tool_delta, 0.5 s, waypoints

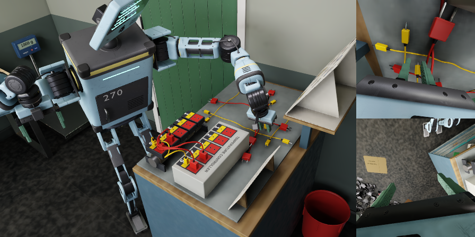R -536 626 822, 0 100 0, 85 0 52, 110. L 290 888 1047, 26 94 22, -78 7 62, 27. Base. Camera 936, -7 60 80, 99 11 0

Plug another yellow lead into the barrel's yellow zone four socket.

R500500500 L484512507489503474500 B500500500
